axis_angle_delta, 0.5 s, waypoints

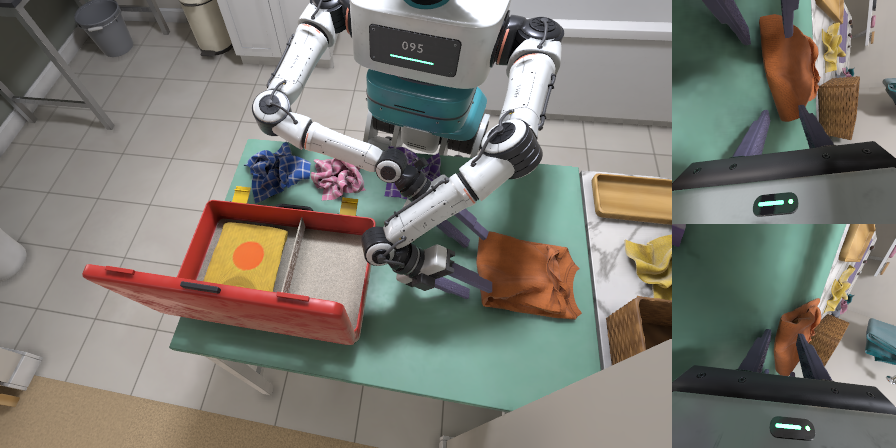R 390 249 38, 12 84 -53, -13 54 83, 48. L 515 286 39, -19 80 -57, -13 56 82, 54. Base. Camera 917 225 932, -43 -28 -86, -41 91 -9

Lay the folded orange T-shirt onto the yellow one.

right position: -0.6 2.8 -0.1; gripper: 4.8
left position: -0.8 3.2 0.0; rotation: -0.94 -0.33 -0.11 0.5
base: 0.0 0.0 0.0
